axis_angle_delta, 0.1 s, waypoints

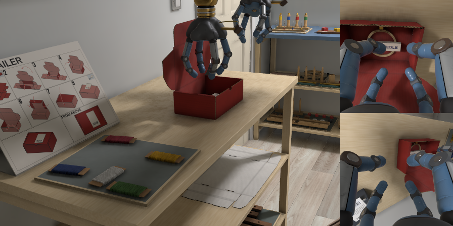R 490 -313 210, -4 57 -82, 66 63 41, 66, tips 0 -43 179, 43 -1 179, 0 43 179, -43 0 179. L 516 20 145, 1 -1 -100, -72 69 -1, 65, tips 0 42 179, 42 0 178, -1 -42 178, -43 0 179. Base. Camera -83 1254 485, 49 -81 -33, -86 -51 -5

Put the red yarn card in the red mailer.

right position: 0.0 0.0 0.0; rotation: -0.99 -0.06 0.10 0.7; gripper: 6.6; thumb: 0.0 0.0 0.0; index: 0.0 0.0 0.0; middle: 0.0 0.0 0.0; ring: 0.0 0.0 0.0
left position: -0.9 9.2 0.6; rotation: 0.37 0.26 -0.89 1.5; gripper: 6.4; thumb: 0.0 0.0 0.0; index: 0.0 0.0 0.0; middle: 0.0 0.0 0.0; ring: 0.0 0.0 -0.1
base: 0.0 0.0 0.0
